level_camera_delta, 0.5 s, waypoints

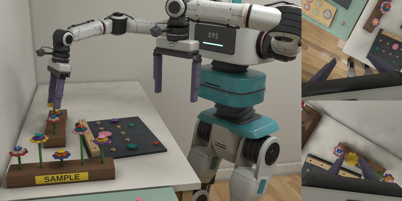R -378 454 1382, -17 98 -11, -55 0 84, 63. L 79 321 1085, 0 100 0, -75 0 66, 128. Camera 602, 0 30 95, 100 -1 0

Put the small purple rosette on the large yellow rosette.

R536460519500497499497 L500500500
